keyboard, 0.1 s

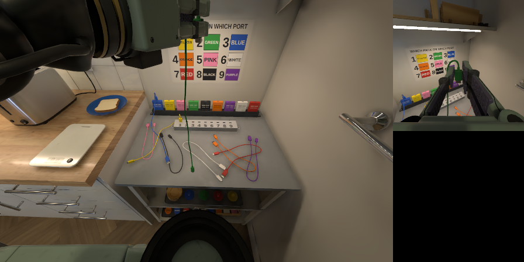R -4 19 280, 51 8 86, 86 -2 -51, 16. Base. Head 1 45. Camera 529, 0 70 71, 100 0 0

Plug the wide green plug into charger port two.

> x16
